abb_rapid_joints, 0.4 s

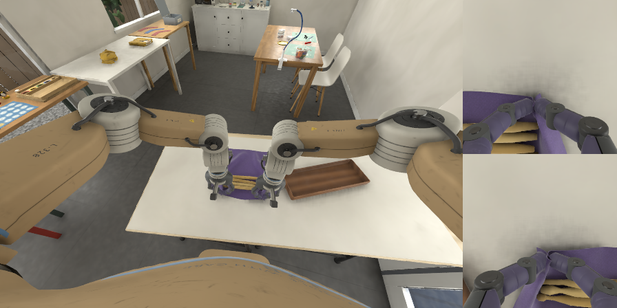R joints 82 5 -108 87 -71 -8 82, 354 -96 24, 1 0 -100, 0 100 0, 0, tips 0 0 144, 0 16 145. L joints 81 1 -106 81 -72 -7 79, 359 73 24, 0 0 -100, 2 100 0, 0, tips 0 2 145, 0 -14 145. Torso joints 613. Base. Camera 93 7 598, 62 6 -78, 9 -100 0
T_ROB_R: MoveAbsJ [82.0,5.4,-107.6,87.1,-71.0,-7.9,81.8], vmax, fine, tool0;
T_ROB_R: g_MoveTo 0.0;
T_ROB_R: Set_thumb [0.0,0.5,144.3];
T_ROB_R: Set_index [0.0,16.2,145.1];
T_ROB_L: MoveAbsJ [80.9,1.0,-106.0,80.7,-72.3,-7.1,78.6], vmax, fine, tool0;
T_ROB_L: g_MoveTo 0.0;
T_ROB_L: Set_thumb [0.0,2.1,144.8];
T_ROB_L: Set_index [0.0,-13.5,145.4];
Set_torso [612.6];
Set_base [0.0,0.0,0.0];

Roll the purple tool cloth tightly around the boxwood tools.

T_ROB_R: MoveAbsJ [82.6,4.4,-110.9,103.5,-70.7,-12.7,98.4], vmax, fine, tool0;
T_ROB_R: Set_thumb [0.0,12.8,137.4];
T_ROB_R: Set_index [0.0,-5.2,135.9];
T_ROB_L: MoveAbsJ [81.8,2.5,-109.3,99.9,-71.9,-11.6,95.7], vmax, fine, tool0;
T_ROB_L: Set_thumb [0.0,-11.6,137.0];
T_ROB_L: Set_index [0.0,7.9,135.6];
